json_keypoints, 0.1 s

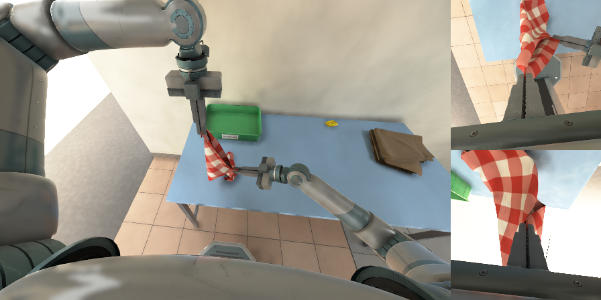R 482 -13 174, 26 85 -45, -96 25 -9, 2. L 462 110 445, -12 -1 -99, 2 -100 1, 2. Base. Head 5 52. Camera 130 6 779, 61 5 -79, 9 -100 0
{"right": {"points": [450.2, -115.4, 228.5, 492.4, -15.7, 175.4, 471.1, -10.3, 173.4]}, "left": {"points": [475.6, 111.6, 564.3, 461.9, 99.3, 445.2, 461.4, 121.6, 445.1]}, "base": [0.0, 0.0, 0.000], "head": [0.089, 0.909]}

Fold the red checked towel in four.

{"right": {"points": [462.8, -135.1, 264.5, 500.2, -39.8, 200.9, 477.0, -35.3, 198.3]}, "left": {"points": [471.0, 112.1, 572.5, 457.5, 100.6, 453.4, 456.4, 120.5, 453.3]}}
